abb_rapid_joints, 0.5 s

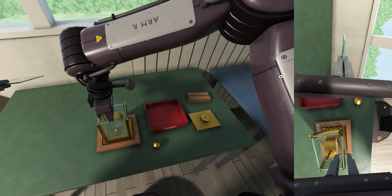R joints 128 -4 -113 92 -63 36 -87, 422 85 206, 1 0 -100, -100 -8 -1, 18. L joints 148 107 -118 134 -67 -24 24, 497 393 331, 88 7 -47, 47 3 88, 2. Torso joints 692. Base. Head -8 48. Camera 133 -8 602, 67 -10 -74, -14 -99 0
T_ROB_R: MoveAbsJ [127.5,-3.8,-112.5,91.9,-63.2,36.0,-87.5], vmax, fine, tool0;
T_ROB_R: g_MoveTo 18.3;
T_ROB_L: MoveAbsJ [148.0,107.3,-117.7,133.8,-66.9,-23.9,23.9], vmax, fine, tool0;
T_ROB_L: g_MoveTo 2.3;
Set_torso [691.7];
Set_base [0.0,0.0,0.0];
Set_head [-8.1,47.5];

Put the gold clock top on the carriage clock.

T_ROB_R: MoveAbsJ [129.2,3.4,-111.7,94.3,-67.7,37.3,-80.1], vmax, fine, tool0;
T_ROB_R: g_MoveTo 57.5;
T_ROB_L: MoveAbsJ [148.0,107.3,-117.7,133.8,-66.8,-24.0,23.9], vmax, fine, tool0;
T_ROB_L: g_MoveTo 3.1;
Set_base [-0.1,-0.1,0.0];
Set_head [-8.0,47.5];
